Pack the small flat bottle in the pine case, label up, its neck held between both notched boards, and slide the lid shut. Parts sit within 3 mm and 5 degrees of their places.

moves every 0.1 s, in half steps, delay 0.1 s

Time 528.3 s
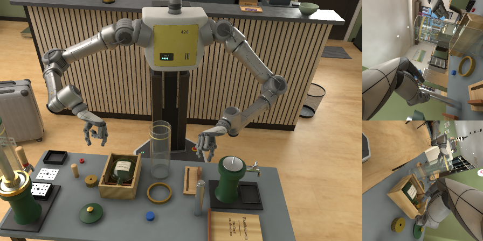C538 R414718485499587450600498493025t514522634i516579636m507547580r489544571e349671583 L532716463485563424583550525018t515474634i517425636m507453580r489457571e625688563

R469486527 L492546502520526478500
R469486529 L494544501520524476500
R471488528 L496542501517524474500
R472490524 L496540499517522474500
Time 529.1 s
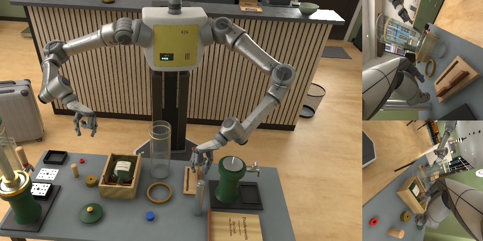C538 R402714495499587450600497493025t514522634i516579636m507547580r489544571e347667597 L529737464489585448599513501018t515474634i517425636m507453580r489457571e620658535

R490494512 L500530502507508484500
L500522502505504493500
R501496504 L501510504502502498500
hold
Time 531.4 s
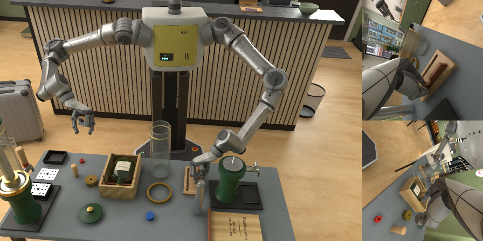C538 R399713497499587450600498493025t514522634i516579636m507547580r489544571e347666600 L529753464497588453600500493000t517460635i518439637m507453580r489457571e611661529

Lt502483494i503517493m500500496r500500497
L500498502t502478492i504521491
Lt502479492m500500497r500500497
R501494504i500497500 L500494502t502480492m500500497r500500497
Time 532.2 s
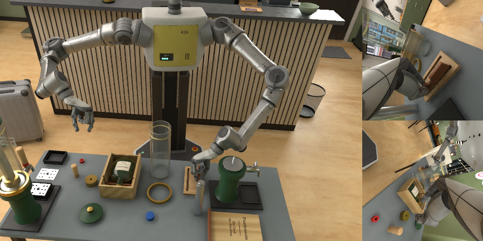C538 R400708497500586450600498497020t514525634i516576636m507547580r489544571e346664600 L529748464497588453600501494000t517459634i518440635m507453573r489457565e612657529

R532422506495480503500 L487400507504482511500t502480492m500500497r500499497
R538420507493480504500 L482394510507478513500t502480492m500500497r500499498
R542422508492480502500 L476392513511476514500t502480492m500499497
R547424509490478502500 L474392513515476513500t502480492r500498499
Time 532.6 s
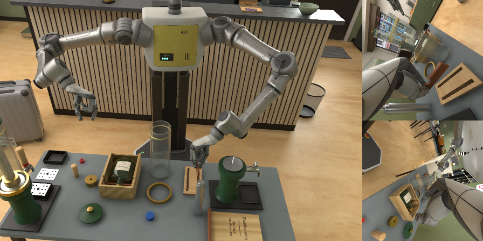C538 R406692497506584447599501512018t515526634i516576636m507547580r489544571e344657595 L526727465496590456599509508000t517459634i518440635m507453569r489455561e615640527

R551428510488478500500 L471394516519478514500t502480492m500499499
R555428509486478501500 L469394517523480514500t502480492
R557432511485478499500 L469400519528480515500t502480492
R557434511483478497500 L469402519529482514500t502480492
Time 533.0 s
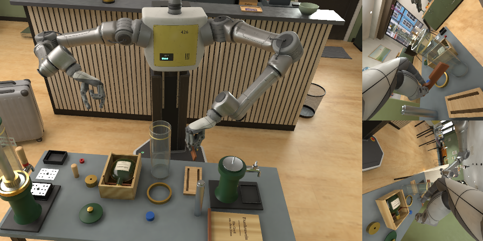C538 R417677499514580441596503527018t515527634i516576636m507547580r489544571e343651589 L519705469493595469595516526000t517459634i518440635m507451568r489453560e612618526

R559436510481480496500 L471410518529484514500t502480492
R562438512478480494500 L473416518531484514500t502480492i504521491
R562440512478478494500 L473422518532486516500t502480492
R561444510478478492500 L473428518532488518500t501480492e487462507
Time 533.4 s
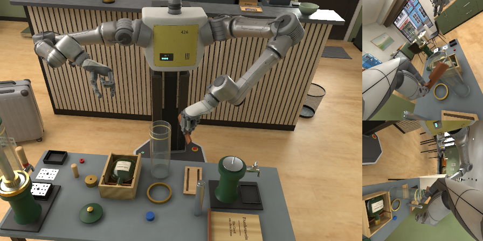C538 R430663500525570433591506540018t515527634i516576636m507547580r489544571e343649583 L512687473485598489589518542000t517459634i517440635m507451568r489453560e608601527

R561448510478480490500e508516460 L475434517532488518500t501480492e493474506
R561450510476480491500 L477436515532490518500t501480492
R559452510475480489500 L477440515533492520500t501480492
R557458509477480488500 L479444517533492520500t501480492
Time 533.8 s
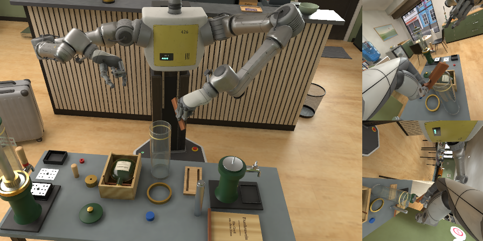C538 R443652502539557427585509552018t515527634i516576636m507547580r489544571e345650575 L506673477472595511583518553000t517459634i517440635m507451568r489453560e606593529

R555460509477482486500 L479448517533492520500t501480492
R555462507477482486500 L479450517531492520500t501480492
R553464508476482484500 L479454519531494522500t501480492
R553466508476484484500 L481456518531494524500t501480492
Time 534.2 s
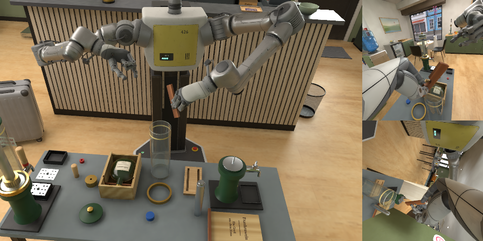C538 R454644503551543426579510560018t515527634i516576636m507547580r489544571e347654567 L501663480460587528578517561000t517459634i517440635m507451568r489453560e605591530

R553470508476484484500 L481458516529494525500t501480492
R552472506478484484500 L481460518529494525500t501480492
R552474504478484482500 L481462518529496525500t501480492
R550476504480484482500 L481464518529496525500t501480492
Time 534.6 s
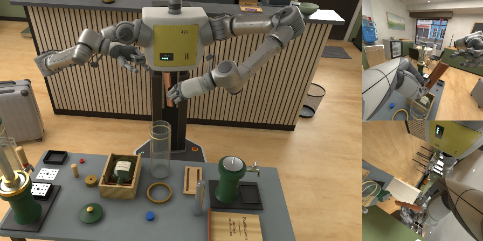C538 R467637504565522427572512568018t515527634i516576636m507547580r489544571e352662557 L495653484443569545572515568000t517459634i518440635m507451568r489453560e607595529

R547482499482486483500 L483466518528496525500t501480492
R543488491485490487500 L485472515525496523500t501480492
R536494487490494492500 L488480513520496518500t501480492
R528498486 L492486512513498514500t501480492
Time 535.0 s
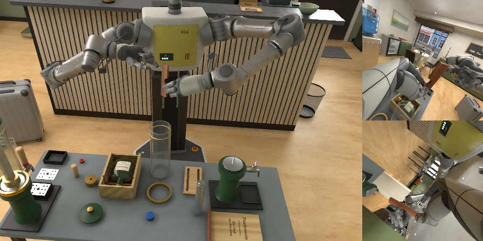C538 R475633503573507432567513573018t515527634i516576636m507547580r489544571e361672547 L492646487433551554568513572000t517459634i518440635m507451568r489453560e610602528

R514498491 L498490509506498509500t501480492
R506498499 L501496504503500504500t501480492
Lt501480492
Lt501480492
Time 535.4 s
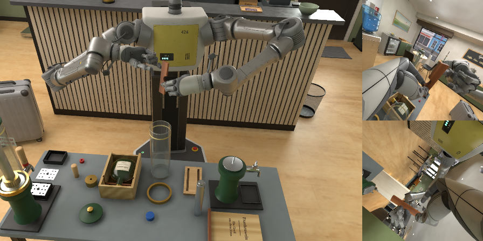C538 R479633500573504432567513573018t515527634i516576636m507547580r489544571e364673543 L490644488429542556566513574000t517459634i518440635m507451568r489453560e611605528

Rt501502500i500497500 L501498504t501480492
R509498496500500498500t501505500i500493500 Lt501480492
R516498489501500496500t501505500 Lt501480492
R523498483t501505500i500493500 Lt501480492
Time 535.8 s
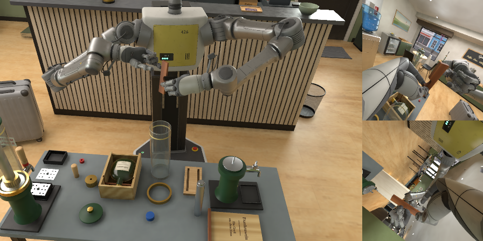C538 R480633499574504432567513573013t515530634i517571636m507547580r489544571e364673543 L490644489429543557567513574000t517459634i518440635m507451568r489453560e611605528

R525498483500502498500t501504500i501493500 Lt501480492
R523500483t501504500i501493500e523508473 Lt501480492
R520500486t501504500i501493500e521510475 Lt501480492
R516498491t501504500i501493500e516504480 Lt501480492
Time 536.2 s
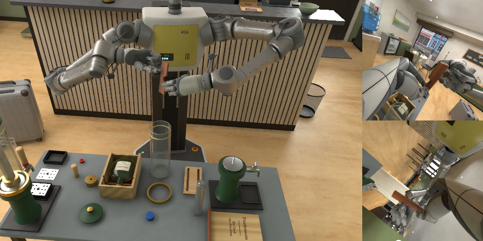C538 R484633495573503432568511573003t516535634i517563636m507547580r489544571e368674538 L490644488429543557567513574000t517459634i518440635m507451568r489453560e611605528

R511496494t501504500i500495499e511498485 Lt500480492
R506498499500500500500t501505500i500499499e507502493 Lt500481492
R502500502t500504499i501492498e504504497 Lt500481492
Rt501513495i502486495m500500498r500500498e504502497 Lt500481492
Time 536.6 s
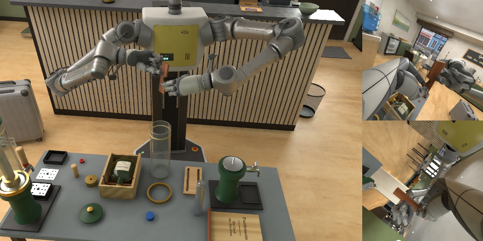C538 R486633494573503432568511573000t516537635i518558636m507547580r489544571e370674535 L490644488429542557567512574000t517458634i518440636m507451568r489453560e611605528

Rt502520492i504479491m500500496r500500497 Lt500481493
Rt502522491i504477490r500500497 Lt500481493
Rt502521492m500500497r500500497 Lt500481493
Rt502521492m500500497r500500497 Lt500485495i503517494
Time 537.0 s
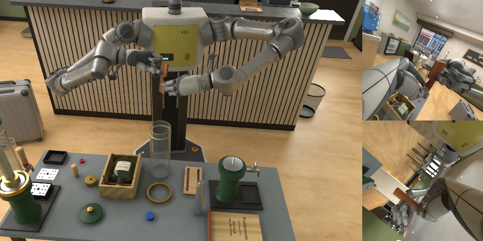C538 R486633494573503432568511573000t517539634i518557636m507547576r489544568e370674535 L490644488429542557567512574000t517458634i518440636m507451568r489453560e611605528

Rt502520492m500500497r500500497 Lt500495498i501506498
Rt502520492m500500497r500500497 Lt500501500i500500499
R502500502500500500500t502520493i503476490m500500497r500501497
Rt502520493m500500497r500501497 Lt500501500i500500499
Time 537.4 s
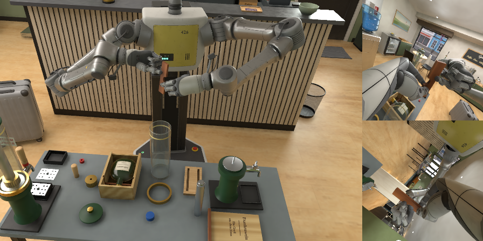C538 R486633494573503432568511573000t517540634i519558636m507547572r489544564e370674535 L490644488429542557567513574000t517459634i517438636m507451568r489453560e611605528

Rt502520492m500500497r500501497 Lt500501500
Rt502521492m500501497r500501498 Lt500503500i500498500
Rt502521492i503477490 Lt499507500i499494500m500501503r500501503
Rt502521492m500501499r500501499 Lt498510500i498490500m500502505r500501506
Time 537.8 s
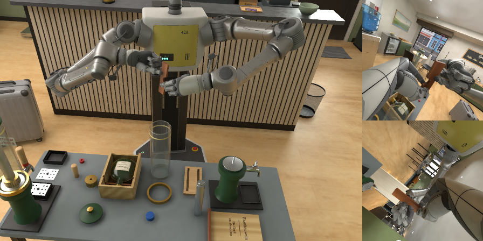C538 R486633493573503432567511573000t517539634i519557636m507548568r489546561e370675535 L490644488429542557567513574002t517462634i517435636m507451568r489453561e611605528

Rt502521492 Li499490499m500501508r500501506
Rt502521492 Lm500500505r500501506
Rt502521492 Li500500501m500500503r500502504
R499498504t502521492i502478490 Li500503501m500500502r500502503
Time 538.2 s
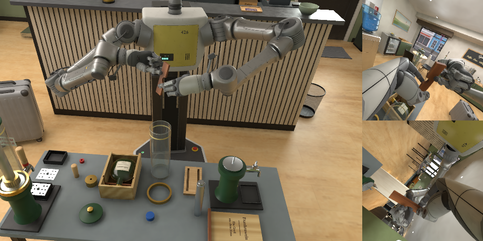C538 R486633493573503432568511573000t517539634i520557636m507548568r489546560e370674535 L490644489429542557567513574015t515470634i516425635m507453576r489455569e611605528

R489498508508504498500t502521492 L502498502m500500502r500501502
R478500513515508495500t503521492 L504498499m500500502
R465508509523514491500 L504496501m500500502
R453514501529518490500 L504496501m500500502
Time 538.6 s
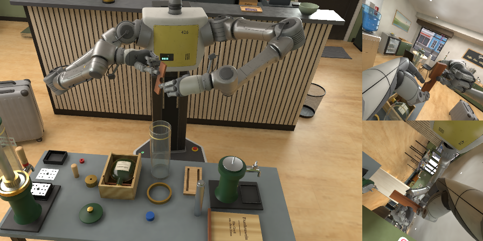C538 R483633494570506429571504571000t517539634i519557636m507548568r489546560e367674538 L491644488429542557567513574014t515471634i516427636m507453578r489457571e611605528

R449520492530520488500 L504496499m500500502
R450524486530522486500 L505496497
R453528481528524486500 L506496499
R455530479528524486500 L506496499
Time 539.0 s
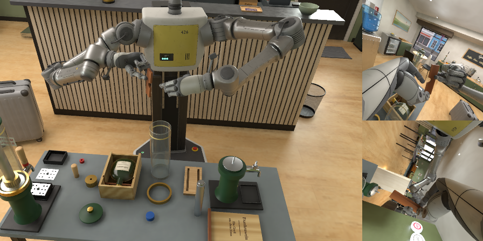C538 R472639492560517422580483558000t517539634i519557636m507548568r489546560e360675551 L491643487429543557567513574014t515471634i516428636m507453580r489457571e611604528

R457532478527526484500 L506496501
R456534476525526485500 L506494501
R458536474523528485500 L508494498
R460540472523528483500 L508496498
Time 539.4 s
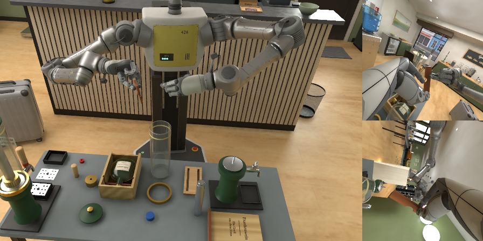C538 R461646486548527417585464538000t517539634i519557636m507548568r489546560e355675563 L492643487429543557567513574014t515471634i516428636m507453580r489457571e611604529

R461542471523528483500 L508496498
R461544471522528485500 L507496496
R464546473522530485500 L509494496
R468550472521530483500 L510494498
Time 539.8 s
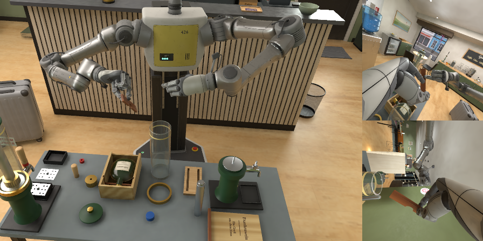C538 R452656479534536413585449513000t517539634i519557636m507548568r489546560e351672571 L493642485429543557567513574014t515471634i516428636m507453580r489457571e611603529

R470550471519530484500 L510492498
R470552471520530486500 L511494496
R468554472520532486500 L511494496
R470558471520534486500 L511492496
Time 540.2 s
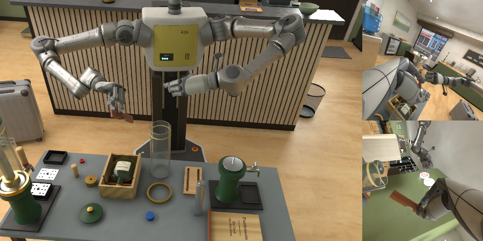C538 R445668472521546414578440486000t517539634i519557636m507548568r489546560e346651570 L495641484429542557567512574014t515471634i516428636m507453580r489457571e611602529

R474562473520534486500 L510492500
R478564474520532486500e516534468 L507494507
R485564477520532486500e518544468 L506496511
R489564478520532486500e520554469 L505498513
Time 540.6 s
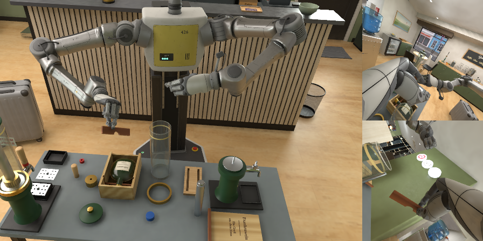C538 R439682466507557418565435460000t517539634i519557636m507548568r489546560e347651565 L497640484429543557567513573014t515471634i516428636m507453580r489457571e612601530

R492568481520532486500e527564470 L503500514
R496568482520532486500 L501500514
R499568484520530486500 L500498512
R501568485522530485500 L500498512
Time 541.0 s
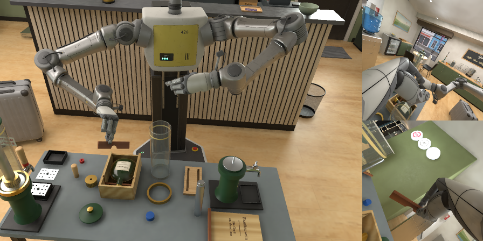C538 R436697462495568427546437438000t517539634i519557636m507548568r489546560e351662560 L497640486429542557567513574014t515471634i516428636m507453580r489457571e613601531

R503568487521530483500e538566474 L500498510
R506568491521530481500e538562476 L502500510
R507568493521528481500 L502500510
R505566493521528481500 L502498510
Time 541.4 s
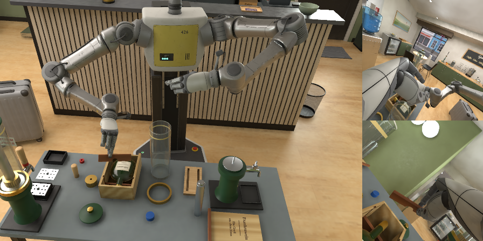C538 R435713460490579440523443421000t517539634i519557636m507548568r489546560e358675556 L497640488429543557567513574014t515471634i516428636m507453580r489457571e614602532

R505564495518526480500 L502498508
R504560497516524480500 L501498506
R502550500513516485500t505522492i503479491e524532497 L501498506
R502538502509508492500e516518497 L501498506
